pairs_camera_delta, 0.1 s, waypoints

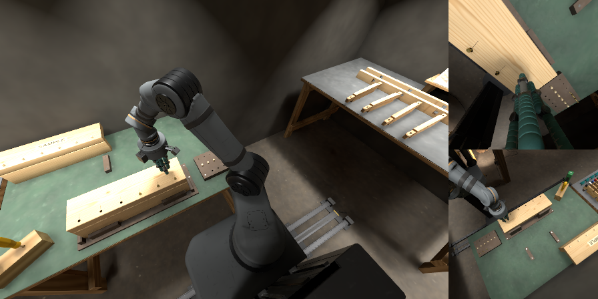R -269 89 801, 0 62 78, -49 -68 54, 20. Base. Camera 866, 0 -62 -78

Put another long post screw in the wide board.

position x=+55 y=-39 z=+41 rotation rx=+0.4 ry=+0.5 rz=+0.1 | base forward=+0 left=+0 turn_left=+0.0
